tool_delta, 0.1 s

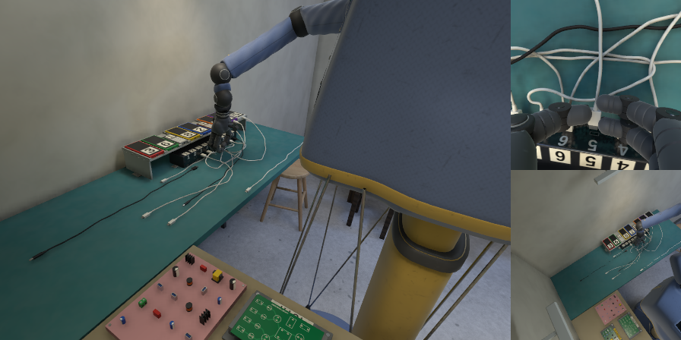R -135 589 1234, -6 99 16, -52 11 -85, 6, tips 0 -16 159, 15 10 161, -15 14 162. Base. Camera 629, 3 49 87, 100 -5 0

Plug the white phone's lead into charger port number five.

R496501502499499499494t500510495i500492495m500489494 B500500500
